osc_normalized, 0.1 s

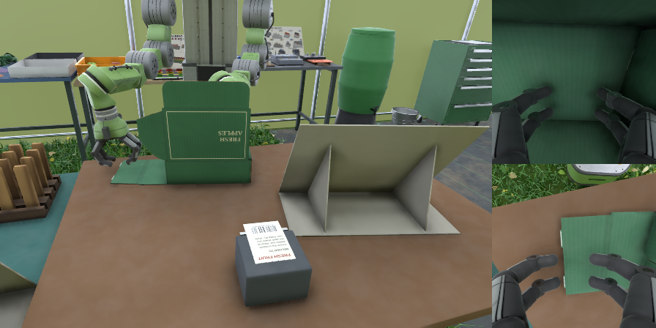R 598 -265 30, 0 12 -99, -2 99 12, 41, tips 18 -28 130, 18 29 131, -18 28 131, -18 -28 130. L 618 53 18, 20 0 -98, -2 100 0, 65, tips 19 41 142, 18 -41 142, -18 -41 143, -18 41 142. Base. Camera 1497 43 486, -89 8 -45, 7 100 3

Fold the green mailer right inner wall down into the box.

[0.004, 0.001, -0.018, 0.000, 0.000, 0.000, 0.35, 0.000, 0.000, 0.000, 0.000, 0.000, 0.000, 0.000, 0.000, 0.000, 0.000, 0.000, 0.000, 0.000, 0.000, 0.000, 0.000, 0.000, 0.000, -0.15, 0.000, 0.000, 0.000, 0.000, 0.000, 0.000, 0.000, 0.000, 0.000, 0.000, 0.000, 0.000, 0.000, 0.000, 0.000]
